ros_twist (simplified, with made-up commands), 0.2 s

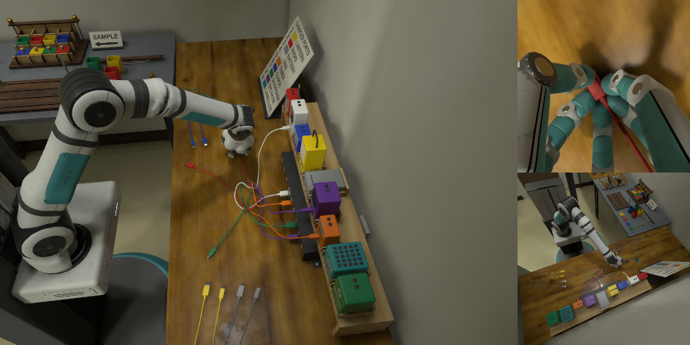R 542 366 16, -5 43 -90, 11 -89 -44, 15, tips 0 -26 146, 11 -5 148, 7 7 145, -7 8 145, -14 -5 148. Base. Camera 509 -464 906, 8 62 -78, 99 -12 1

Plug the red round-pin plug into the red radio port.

twist: {linear: {x: 0.000, y: 0.000, z: 0.000}, angular: {x: 0.00, y: 0.00, z: 0.00}}
gripper: {position: 0.016}
thumb: {thumb_x: 0.000, thumb_y: 0.000, thumb_z: 0.000}
index: {index_x: 0.000, index_y: 0.000, index_z: 0.000}
middle: {middle_x: 0.000, middle_y: 0.000, middle_z: 0.000}
ring: {ring_x: 0.000, ring_y: 0.000, ring_z: 0.000}
little: {little_x: 0.000, little_y: 0.000, little_z: 0.000}
cmd_vel: {linear: {x: 0.000, y: 0.000}, angular: {z: 0.00}}
